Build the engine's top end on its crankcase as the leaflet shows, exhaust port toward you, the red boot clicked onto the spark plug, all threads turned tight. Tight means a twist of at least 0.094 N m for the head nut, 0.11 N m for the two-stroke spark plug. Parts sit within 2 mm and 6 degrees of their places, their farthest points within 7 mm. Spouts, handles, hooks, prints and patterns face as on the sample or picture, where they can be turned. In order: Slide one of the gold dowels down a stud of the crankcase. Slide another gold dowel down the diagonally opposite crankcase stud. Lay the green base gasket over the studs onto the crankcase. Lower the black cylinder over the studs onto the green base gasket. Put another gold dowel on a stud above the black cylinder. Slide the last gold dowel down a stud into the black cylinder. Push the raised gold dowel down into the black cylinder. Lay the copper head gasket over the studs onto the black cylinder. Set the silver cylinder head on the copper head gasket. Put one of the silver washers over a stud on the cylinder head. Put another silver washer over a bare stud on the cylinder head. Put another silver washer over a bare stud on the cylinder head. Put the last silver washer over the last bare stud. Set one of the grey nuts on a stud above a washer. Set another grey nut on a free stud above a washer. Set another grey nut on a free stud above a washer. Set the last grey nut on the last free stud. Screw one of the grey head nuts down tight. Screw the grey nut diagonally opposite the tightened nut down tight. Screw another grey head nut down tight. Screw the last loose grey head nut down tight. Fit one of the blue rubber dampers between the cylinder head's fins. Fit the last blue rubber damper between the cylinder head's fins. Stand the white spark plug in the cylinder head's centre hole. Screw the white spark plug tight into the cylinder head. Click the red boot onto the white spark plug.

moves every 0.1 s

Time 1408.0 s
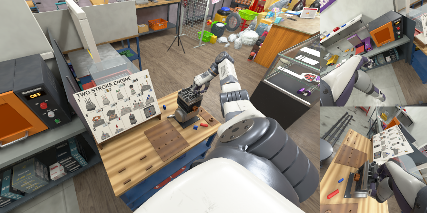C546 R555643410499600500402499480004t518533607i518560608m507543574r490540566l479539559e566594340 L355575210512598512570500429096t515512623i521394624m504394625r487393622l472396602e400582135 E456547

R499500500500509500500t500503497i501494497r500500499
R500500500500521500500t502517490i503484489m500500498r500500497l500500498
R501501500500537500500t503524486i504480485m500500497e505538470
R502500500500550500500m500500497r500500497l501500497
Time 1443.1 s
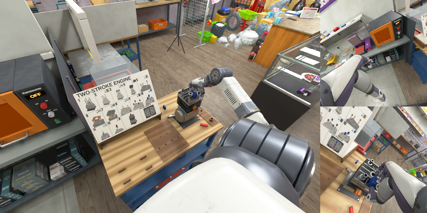C547 R549642405500600500446500584022t517521607i517572607m506544574r490540566l478539560e588607310 L355575210512598512570500429096t515512623i521394624m504394625r487393622l472396602e400582135 E456547

R499499499t501505500i501495501
R497499498
R498499498i500495500
Ri500494500
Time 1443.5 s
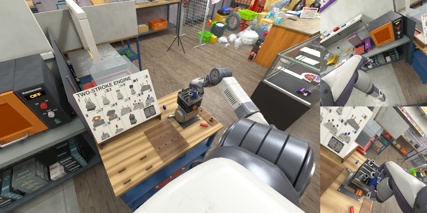C546 R548641405500600500446500584014t518526607i517567608m506544574r490540566l478539560e589608310 L355575210512598512570500429096t515512623i521394624m504394625r487393622l472396602e400582135 E456547

Rt500501500i501494500
Rt500502500i500499500
Rt500504498i501494497r500500499
Rt501518491i503483489m500500498r500500498l501500498
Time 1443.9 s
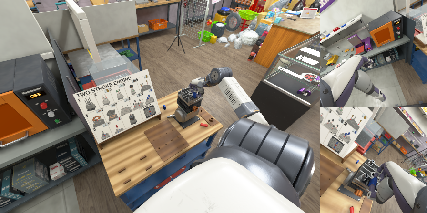C547 R548641405500600500446500584012t518527606i517564608m506544574r490540566l478539560e589608309 L355575210512598512570500429096t515512623i521394624m504394625r487393622l472396602e400582135 E456547

Rt503528484i506473481m500500497r500500497
Rt504530482i507471477m500500497r500500497l501500497
Rt504531481i508470476m500500497r500500497
Rm500500497r500500497l501500497
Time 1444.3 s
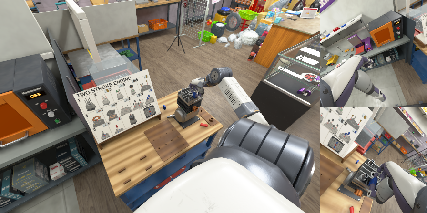C546 R548641405500600500446500584009t518530606i518565608m506544570r490540562l479539556e588608309 L355575210512598512570500429096t515512623i521394624m504394625r487393622l472396602e400582135 E456547

R499499500i507469476m500500497r500500497
Rm500500497r500500497l500500498
R498499500i508468475m500500497r500500497l500500498
hold
